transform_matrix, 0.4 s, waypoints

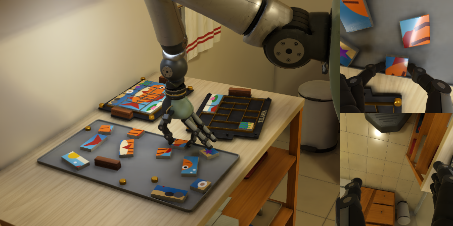R 404 72 1057, 0 0 -100, 0 100 0, 126, tips 0 -75 145, 23 74 147, 0 74 147, -23 74 147. L 224 547 874, 0 -3 -100, 17 99 -3, 39, tips 0 29 145, 23 -101 130, 0 -27 146, -23 -99 132. Base. Camera -1057 202 1632, 86 25 -45, 25 -97 -6
right matrix: -1.000 0.000 -0.002 0.404 0.000 1.000 -0.002 0.072 0.002 -0.002 -1.000 1.057; gripper: 0.126; thumb: 0.000 -0.075 0.145; index: 0.023 0.074 0.147; middle: 0.000 0.074 0.147; ring: -0.023 0.074 0.147
left matrix: -0.985 0.171 -0.003 0.224 0.171 0.985 -0.026 0.547 -0.001 -0.026 -1.000 0.874; gripper: 0.039; thumb: 0.000 0.029 0.145; index: 0.023 -0.101 0.130; middle: 0.000 -0.027 0.146; ring: -0.023 -0.099 0.132
base: 0.000 0.000 0.000

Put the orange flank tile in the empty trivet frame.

right matrix: -1.000 0.000 -0.001 0.405 0.000 1.000 -0.002 0.072 0.001 -0.002 -1.000 1.057
left matrix: -0.985 0.171 -0.003 0.224 0.171 0.985 -0.027 0.547 -0.001 -0.028 -1.000 0.873; gripper: 0.021; thumb: 0.000 0.019 0.143; index: 0.023 -0.091 0.138; middle: 0.000 -0.013 0.143; ring: -0.023 -0.090 0.139
